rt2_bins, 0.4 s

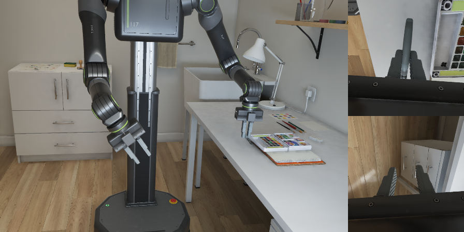R 540 -64 106, -7 55 -83, -11 82 56, 34. L 272 420 64, 1 -2 -100, 11 99 -2, 13. Camera 1510 -163 562, -93 19 -31, 19 98 5

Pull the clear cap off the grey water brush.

0 132 193 177 182 128 144 176 168 69 159 104 124 146 248
